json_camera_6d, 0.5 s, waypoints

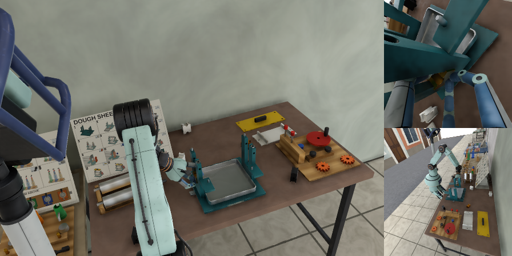R 14 212 1272, 69 45 56, -65 73 21, 20, tips 0 -32 149, 7 9 140, -8 8 140. Base. Camera 978, -10 -82 -57
{"arm": {"position": [0.014, 0.212, 1.272], "rotation": [0.320, 0.509, -0.799, -0.647, 0.733, 0.207], "gripper": 0.020, "thumb": [0.000, -0.032, 0.149], "index": [0.007, 0.009, 0.140], "middle": [-0.008, 0.008, 0.140]}, "base": [0.000, 0.000, 0.000]}

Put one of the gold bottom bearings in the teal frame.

{"arm": {"position": [0.013, 0.214, 1.272], "rotation": [0.317, 0.509, -0.800, -0.642, 0.736, 0.213], "gripper": 0.048, "thumb": [0.000, -0.034, 0.146], "index": [0.029, 0.018, 0.146], "middle": [-0.029, 0.017, 0.146]}, "base": [0.000, 0.000, 0.000]}
